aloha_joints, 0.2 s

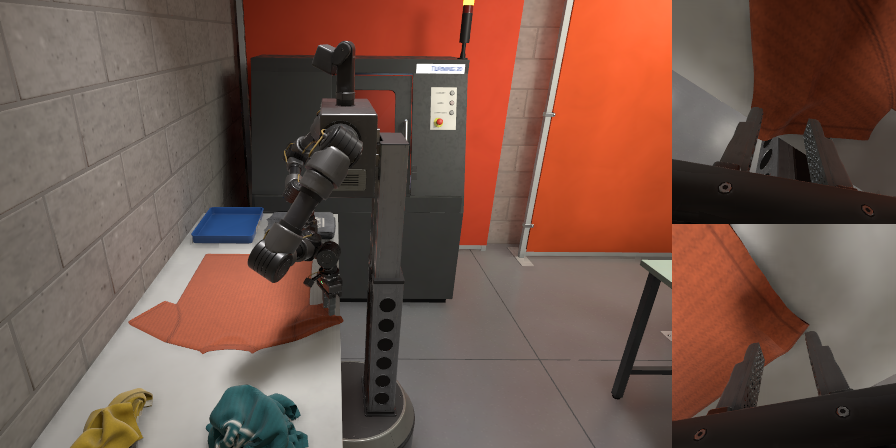R joints 44 46 -111 122 -51 -55 -2, 199 -276 55, 0 0 -100, -44 -90 0, 40. L joints 37 26 -121 125 -74 -69 36, 104 211 54, 0 0 -100, 40 -92 0, 40. Torso joints 945. Base. Camera 108 1546 934, -2 -92 -39, -100 2 1
[0.651, 0.459, -2.111, 2.179, -1.284, -1.212, 0.622, 0.36, 0.760, 0.804, -1.945, 2.126, -0.894, -0.958, -0.031, 0.36, 0.945, 0.000, 0.000, 0.000]

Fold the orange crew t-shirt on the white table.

[0.671, 0.442, -2.136, 2.192, -1.310, -1.207, 0.845, 0.36, 0.755, 0.813, -1.927, 2.138, -0.917, -0.960, 0.134, 0.36, 0.944, 0.000, 0.000, 0.000]
